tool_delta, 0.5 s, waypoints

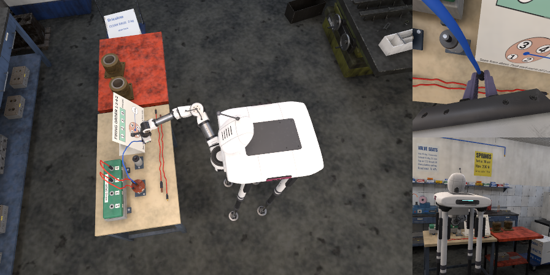R -517 1847 825, -30 96 -2, -48 -13 86, 15. Base. Camera 2018, -3 91 42, 100 3 0

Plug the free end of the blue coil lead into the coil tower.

R560445473504546525486 B500500500
